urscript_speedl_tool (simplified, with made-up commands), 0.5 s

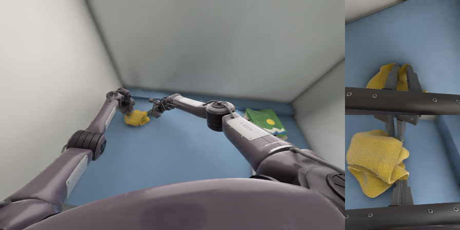R -172 669 511, -71 68 18, 9 -17 98, 0. L -324 671 516, -19 97 12, 55 0 84, 17. Base. Camera 689, 0 81 59, 100 0 0

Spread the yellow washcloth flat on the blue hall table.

right: speedl(in_tool([0.000, 0.000, 0.000, 0.00, 0.00, 0.00]), a=5)
right: rq_move(244)
left: speedl(in_tool([0.001, -0.001, 0.002, -0.01, 0.00, 0.00]), a=5)
left: rq_move(229)
set_base([0.000, 0.000, 0.000])
